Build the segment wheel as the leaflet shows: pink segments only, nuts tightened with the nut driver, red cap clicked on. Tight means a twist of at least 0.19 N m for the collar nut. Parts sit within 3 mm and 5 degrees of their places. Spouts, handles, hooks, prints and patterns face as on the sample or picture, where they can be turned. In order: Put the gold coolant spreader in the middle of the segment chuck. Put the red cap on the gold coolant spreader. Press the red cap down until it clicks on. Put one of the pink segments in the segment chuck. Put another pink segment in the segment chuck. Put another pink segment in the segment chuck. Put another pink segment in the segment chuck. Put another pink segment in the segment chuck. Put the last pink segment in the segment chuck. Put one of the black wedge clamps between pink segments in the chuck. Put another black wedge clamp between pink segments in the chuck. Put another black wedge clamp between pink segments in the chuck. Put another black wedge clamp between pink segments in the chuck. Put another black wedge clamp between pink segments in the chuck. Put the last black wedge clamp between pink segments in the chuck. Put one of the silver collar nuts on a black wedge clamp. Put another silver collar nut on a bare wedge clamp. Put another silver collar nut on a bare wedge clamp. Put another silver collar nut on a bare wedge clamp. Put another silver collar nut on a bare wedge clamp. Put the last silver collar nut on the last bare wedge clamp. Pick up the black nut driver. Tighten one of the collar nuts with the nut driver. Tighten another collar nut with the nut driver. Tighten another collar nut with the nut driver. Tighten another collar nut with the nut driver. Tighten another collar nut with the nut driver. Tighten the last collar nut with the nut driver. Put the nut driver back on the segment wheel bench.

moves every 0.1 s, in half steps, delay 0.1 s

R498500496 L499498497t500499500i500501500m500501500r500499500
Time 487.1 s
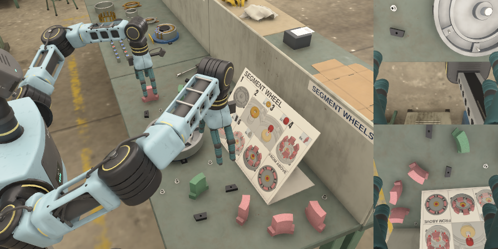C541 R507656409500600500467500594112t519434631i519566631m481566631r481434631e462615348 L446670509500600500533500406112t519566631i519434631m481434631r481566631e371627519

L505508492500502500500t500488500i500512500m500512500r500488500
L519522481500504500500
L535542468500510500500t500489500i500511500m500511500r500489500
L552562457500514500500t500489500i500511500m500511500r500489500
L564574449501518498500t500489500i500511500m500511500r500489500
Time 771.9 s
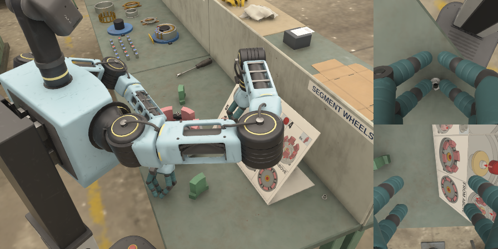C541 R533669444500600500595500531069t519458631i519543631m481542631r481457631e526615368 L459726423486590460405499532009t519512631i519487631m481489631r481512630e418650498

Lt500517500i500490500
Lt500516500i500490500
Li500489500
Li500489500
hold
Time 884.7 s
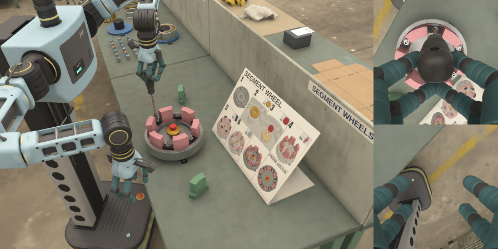C541 R447681393501600500461500408058t519463631i519537631m481536631r481464631e372621375 L455658499498600504564498577025t519520631i519479631m481495626r481505626e454593574

L474504494500666500500i498538479e512526490
L472504500500668500500i498538479e510526498
L472504506500668498500i498538479e508526506
L474504510500666500500i498538479e506524514
L476504516500666500500i498538479e504524520
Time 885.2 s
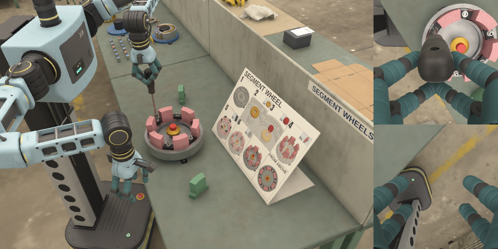C541 R447681393501600500461500408058t519463631i519537631m481536631r481464631e372621375 L450658498503600504597498476025t519520631i519479631m481495626r481505626e456598572

L478504520500666500500i498538479e502524528
L484504524500666500500i498538479e502530534
L488504526498664500500i498538479e498528536
L492502522500626500500i498538479e500528530
L496502516500578500500i498538479e500518520
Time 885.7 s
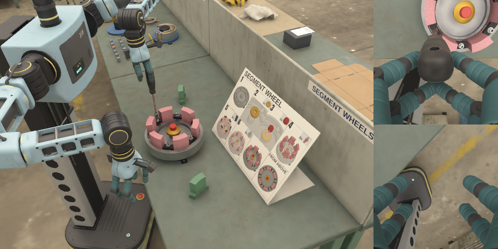C541 R447681393501600500461500408058t519463631i519537631m481536631r481464631e372621375 L447658502505600499523498403025t519520631i519479631m481495626r481505626e456602577

Li498538479e500510508
Li498538479
Li498538479
Li498538479
Li498538479
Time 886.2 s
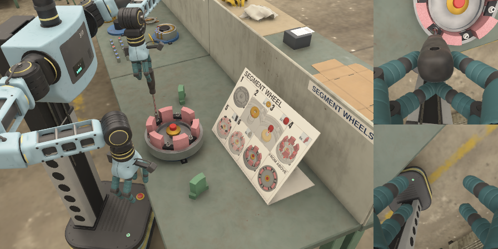C541 R447681393501600500461500408058t519463631i519537631m481536631r481464631e372621375 L447658503505600498500498400025t519520631i519479631m481495626r481505626e456604579

L498500502500498502500i498538479
L498496502500494502500i498538479
L498494496500466500500i498538479
L498496488500432498500i498538479
L500496482502394498500i498538479e502476466
L504498478502368500500i498538479e502474462
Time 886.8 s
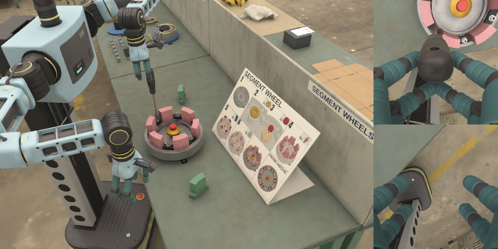C541 R447681393501600500461500408058t519463631i519537631m481536631r481464631e372621375 L447658502505600500520499402025t519520631i519479631m481495626r481505626e456604578

L510498480500350500500i498538479e498470466
L516498484500344500500i498538479e498474472
L520498488500340498500i498538479e496476478
L524498494500340498500i498538479e496478484
L526498500500338498500i498538479e494480492
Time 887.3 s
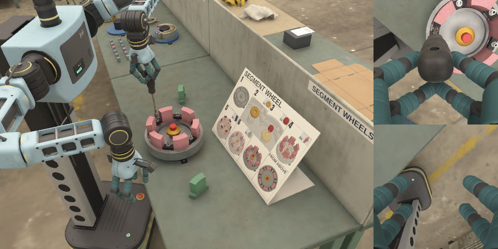C541 R447681393501600500461500408058t519463631i519537631m481536631r481464631e372621375 L450658498502600504593499464025t519520631i519479631m481495626r481505626e456598572

L526498504500338498500i498538479e492480500
L524498510500338498500i498538479e490480508
L522498516500340500500i498538479e488478514
L518498522500340500500i498538479e486476522
L514498524500340500500i498538479e486478526
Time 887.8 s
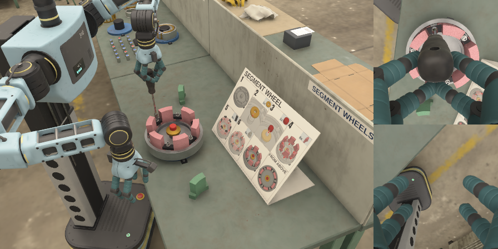C541 R447681393501600500461500408058t519463631i519537631m481536631r481464631e372621375 L455658499497600505575499566025t519520631i519479631m481495626r481505626e454594572

L508498528500340500500i498538479e482478530
L504498530500338500500i498538479e480476532
L498498530500338500500i498538479e476474534
L492498530500338500500i498538479e474470532
L484498526500340500500i498538479e472468528
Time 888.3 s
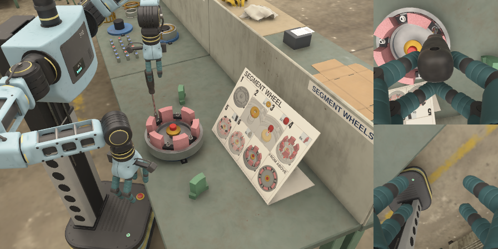C541 R447681393501600500461500408058t519463631i519537631m481536631r481464631e372621375 L456658504495600500477499597025t519520631i519479631m481495626r481505626e451590578

L480498524500340500500i498538479e468462524
L476498518500340500500i498538479e466458516
L474498514500338500500i498538479e464456508
L472498508500338500500i498538479e464452498
L470498504500338500500i498538479e462448486
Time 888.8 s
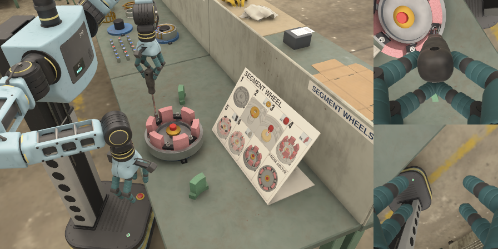C541 R447681393501600500461500408058t519463631i519537631m481536631r481464631e372621375 L453658507498600496403499525025t519520631i519479631m481495626r481505626e444582582

L472498498500338500500i498538479e460442474
L472500492498338500500i498538479e458440462
L476500488498338500500i498538479e453440450
L480498484500342500500i498538479e451442442
L486498486500378500500i498538479
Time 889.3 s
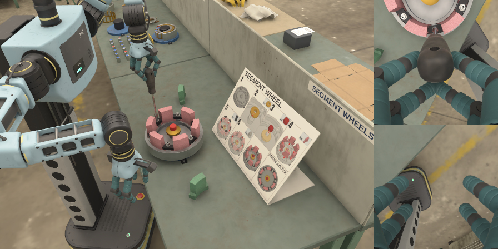C541 R447681393501600500461500408058t519463631i519537631m481536631r481464631e372621375 L448658506503600496432499426025t519520631i519479631m481495626r481505626e436571577

L492498492500424500500i498538479
Li498538479
Li498538479
Li498538479
Li498538479
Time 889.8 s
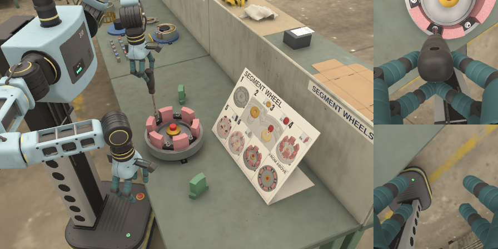C541 R447681393501600500461500408058t519463631i519537631m481536631r481464631e372621375 L447658504504600498470499405025t519520631i519479631m481495626r481505626e431565571

Li498538479
L500502504500514498500i498538479
L502506508500534498500i498538479
L506506514498572500500i499538479
L510504518498612500500i499538479e538544544
L516504520500642500500i499538479e547556550
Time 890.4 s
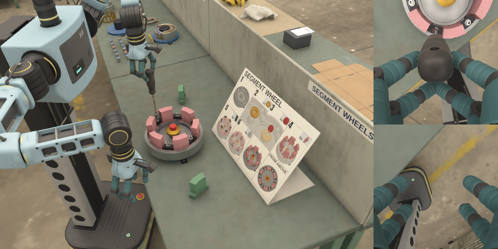C541 R447681393501600500461500408058t519463631i519537631m481536631r481464631e372621375 L447658504504600497456499410025t519520631i519479631m481495626r481505626e433567573

L522504518500658500500i499538479e548562546
L524504512500664500500i499538479e548564536
L526504508500666500500i499538479e544564526
L526504502500666500500i499538479e542560512
L526502496500668500500i499538479e540556500
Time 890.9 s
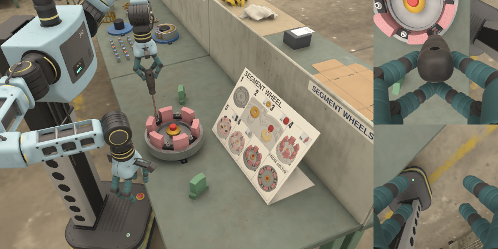C541 R447681393501600500461500408058t519463631i519537631m481536631r481464631e372621375 L451658507499600495401499489025t519520631i519479631m481495626r481505626e442578581

L524504490500668500500i499538479e540550488
L520504486500668500500i499538479e538546480
L514504482500668500500i499538479e534540472
L510504478500668498500i499538479e532538468
L502504476500668498500i499538479e528534464
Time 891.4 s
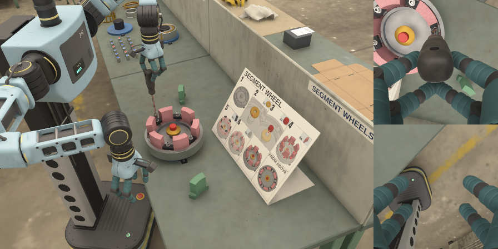C541 R447681393501600500461500408058t519463631i519537631m481536631r481464631e372621375 L456658505495600498447499585025t519520631i519479631m481495626r481505626e449587580

L498502474500668498500i499538479e526532462
L490504476500668500500i499538479e522530464
L486504478500668500500i499538479e520528466
L480504482500668500500i499538479e516524472
L476502486500668500500i499538479e514524478
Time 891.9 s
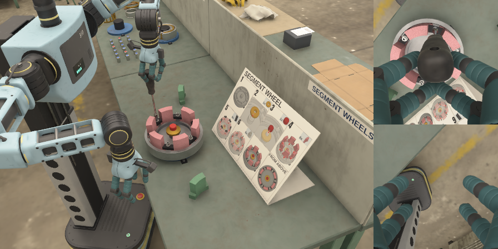C541 R447681393501600500461500408058t519463631i519537631m481536631r481464631e372621375 L455658500496600504553499585025t519520631i519479631m481495626r481505626e453593574

L472504492500668500500i499538479e512524486
L470502496500668500500i499538479e512526494
L470502504500668500500i499538479e510526502
L470504510498668500500i499538479e506524510
L474504516498668500500i499538479e504524520
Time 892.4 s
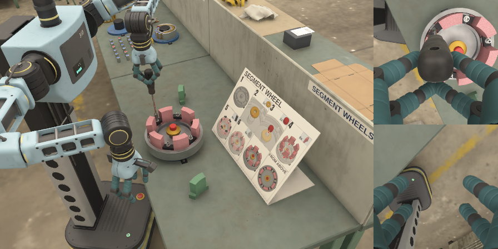C541 R447681393501600500461500408058t519463631i519537631m481536631r481464631e372621375 L451658498501600505599499489025t519520631i519479631m481495626r481505626e456598571

L478504520500668500500i499538479e504528526
L482504524500668500500i499538479e502528532
L488502528500664500500i499538479e500530538
L492502524500628500500e498522532
L494502516500580500500
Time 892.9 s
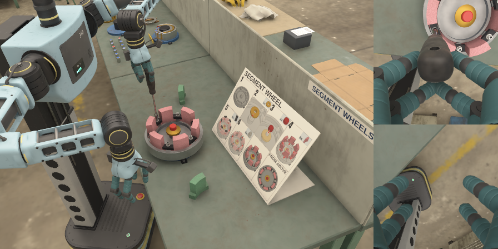C541 R447681393501600500461500408058t519463631i519537631m481536631r481464631e372621375 L447658501505600501534499406025t519520631i519479631m481495626r481505626e456602576

hold
hold
hold
hold
L498498502500498502500
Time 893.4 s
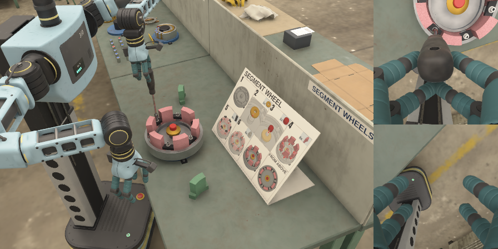C541 R447681393501600500461500408058t519463631i519537631m481536631r481464631e372621375 L447658502506600499500499400025t519520631i519479631m481495626r481505626e456604579

L498496502500488502500
L500494496500458500500
L502496488500424500500
L504496482500388500500e502480470
L508498480500364500500e500474466
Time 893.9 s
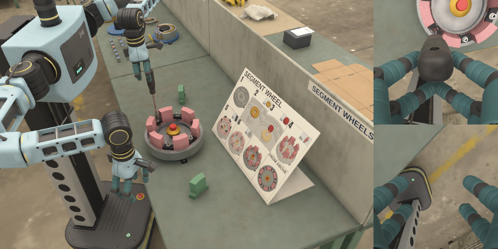C541 R447681393501600500461500408058t519463631i519537631m481536631r481464631e372621375 L447658502505600500517499401025t519520631i519479631m481495626r481505626e456603577

L512498482500350500500e498472468
L518498486500342500500e496474474
L522498490500340498500e496478480
L524498494500340498500e494478486
L524498500500340498500e494480494
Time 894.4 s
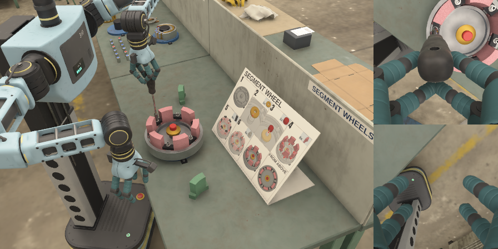C541 R447681393501600500461500408058t519463631i519537631m481536631r481464631e372621375 L450658498502600504591500459025t519520631i519479631m481495626r481505626e456598572

L524498506500338500500e492480502
L522498512500338500500e490480510
L520498518500338500500e488480516
L518498522500340500500e486478522
L514498524500340498500e484478526
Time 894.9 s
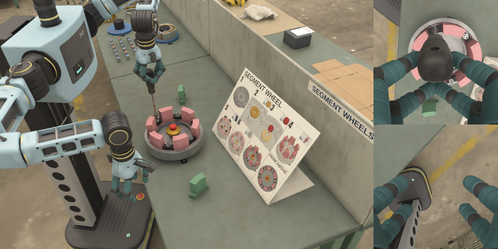C541 R447681393501600500461500408058t519463631i519537631m481536631r481464631e372621375 L454658499497600505579499561025t519520631i519479631m481495626r481505626e454594572

L508498528500340500500e482476530
L502498530500338500500e478474532
L494498530500338500500e476472532
L490498528500338500500e472468530
L484498524500340500500e470466526
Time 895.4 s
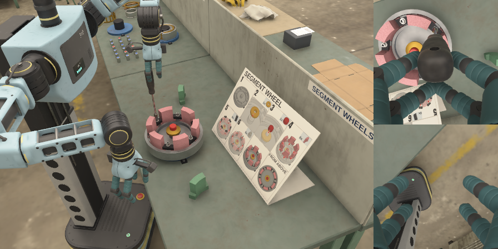C541 R447681393501600500461500408058t519463631i519537631m481536631r481464631e372621375 L456658503495600500483499599025t519520631i519479631m481495626r481505626e450589578

L480498522500340500500e468462520
L476500518500340500500e466458512
L474498514500338500500e464454504
L472498508498338500500e462450494
L472498502498338500500e462446482
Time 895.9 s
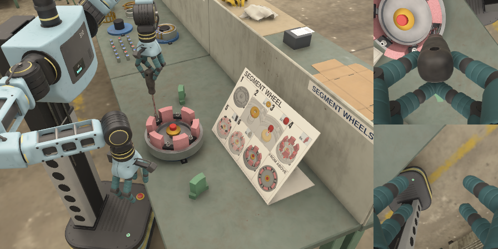C541 R447681393501600500461500408058t519463631i519537631m481536631r481464631e372621375 L453658507498600496405499532025t519520631i519479631m481495626r481505626e444581582

L472498496498338500500e460442470
L474498492500338500500e456440456
L478498486500338500500e453440446
L480500484500346500500e451446440
L488500488498386500500e464460452
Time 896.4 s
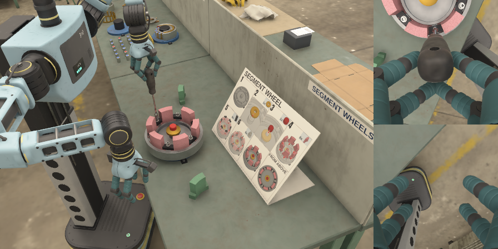C541 R447681393501600500461500408058t519463631i519537631m481536631r481464631e372621375 L448658506503600496428500431025t519520631i519479631m481495626r481505626e436570576

L492498494e478478472
Le492492488
L498498502500490500500
hold
hold
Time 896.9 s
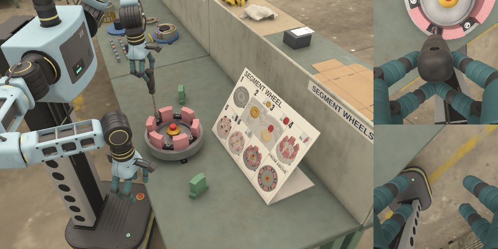C541 R447681393501600500461500408058t519463631i519537631m481536631r481464631e372621375 L447658504504600498470499405025t519520631i519479631m481495626r481505626e431565571

hold
L498504506500518500500
L500508510500540500500
L504508516500582500500
L510504520500618500500e540546548
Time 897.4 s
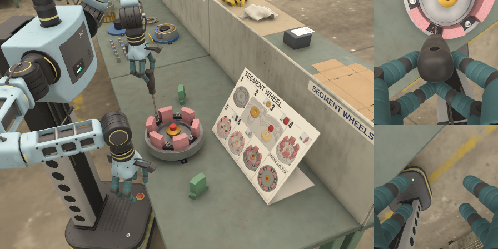C541 R447681393501600500461500408058t519463631i519537631m481536631r481464631e372621375 L447658504504600498463499407025t519520631i519479631m481495626r481505626e432566571

L516504520500646500500e547558552
L522504518500660500500e546562548
L526504514500664500500e546564538
L526504508500666500500e544562528
L526504502500668500500e542560514
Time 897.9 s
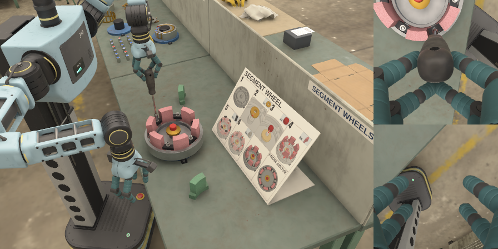C541 R447681393501600500461500408058t519463631i519537631m481536631r481464631e372621375 L450658507501600495404499472025t519520631i519479631m481495626r481505626e440576580

L526504496500668500500e540554502
L524504490500668500500e540552490
L520504484500668500500e538546480
L514504480500668500500e534542472
L508504476500668500500e532538466
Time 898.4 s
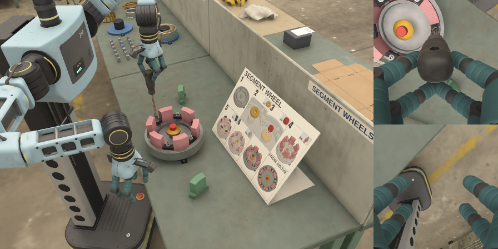C541 R447681393501600500461500408058t519463631i519537631m481536631r481464631e372621375 L455659505496600497433499574025t519520631i519479631m481495626r481505626e448586581

L502504474500668500500e528534464
L496504474500668498500e526530462
L490504476500668498500e522528464
L484504478500668498500e520526468
L480504482500668500500e516524472
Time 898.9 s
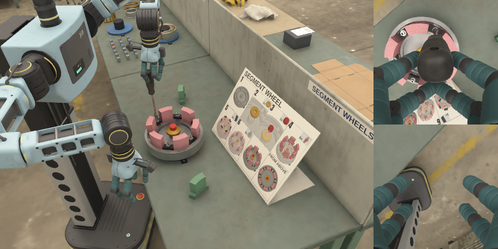C541 R447681393501600500461500408058t519463631i519537631m481536631r481464631e372621375 L456659500496600503537499593025t519520631i519479631m481495626r481505626e453592575

L476504486500668500500e514524478
L472504490500668500500e512524486
L470504496500668500500e510524494
L470504504500668500500e508522504
L472504510500668500500e508526512
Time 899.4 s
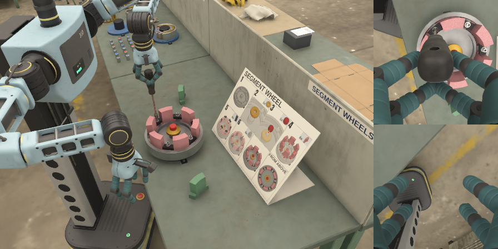C541 R447681393501600500461500408058t519463631i519537631m481536631r481464631e372621375 L452659497500600505600499507025t519520631i519479631m481495626r481505626e455596571

L474504516500668500500e506526520
L478504522500668500500e504528528
L482504526500668502500e502530534
L486504528500660502500e500530540
L490504522500618502500e500524530
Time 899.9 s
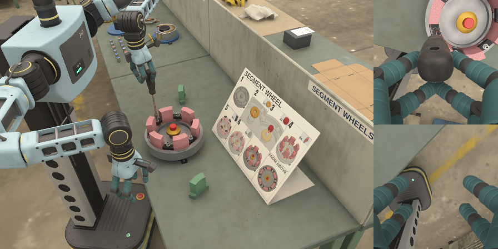C541 R447681393501600500461500408058t519463631i519537631m481536631r481464631e372621375 L447659500505600502550499413025t519520631i519479631m481495626r481505626e456601575

L494504514500570500500e500514518
hold
hold
hold
hold
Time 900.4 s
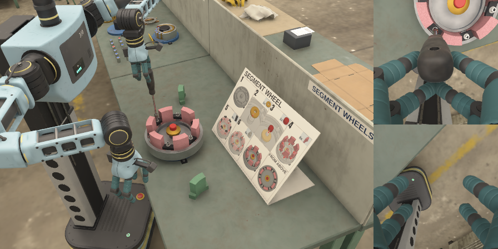C541 R447681393501600500461500408058t519463631i519537631m481536631r481464631e372621375 L446659502506600499500499400025t519520631i519479631m481495626r481505626e456603578

L498498502500498502500
L498496502500490502500
L500494496500460500500
L500496488500424500500
L504496482500388500500e500478470
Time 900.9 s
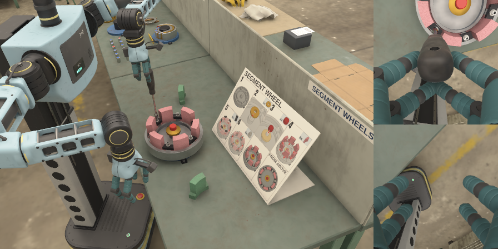C541 R447681393501600500461500408058t519463631i519537631m481536631r481464631e372621375 L447658502505600500510500401025t519520631i519479631m481495626r481505626e456603578

L508498480500362500500e500476468
L514498482500348500500e498474470
L518498484500342498500e496472474
L522498490500340498500e496476480
L524498494500340498500e494478488
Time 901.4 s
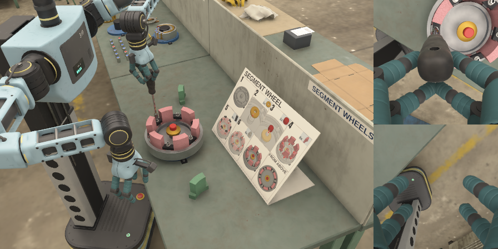C541 R447681393501600500461500408058t519463631i519537631m481536631r481464631e372621375 L449658498503600504586500449025t519520631i519479631m481495626r481505626e456599572

L526498500500340498500e494480496
L526498506500340498500e492480504
L524498512500340500500e490480512
L520498518500340500500e488480518
L516498522498338500500e486480524
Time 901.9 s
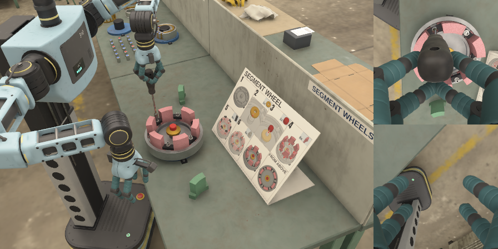C541 R447681393501600500461500408058t519463631i519537631m481536631r481464631e372621375 L454658498498600505586499552025t519520631i519479631m481495626r481505626e455595571

L514498526500338498500e484478528
L508498528500338500500e480476530
L502498530500340500500e478474532
L496498530500340500500e474470532
L490498530500340500500e472468532
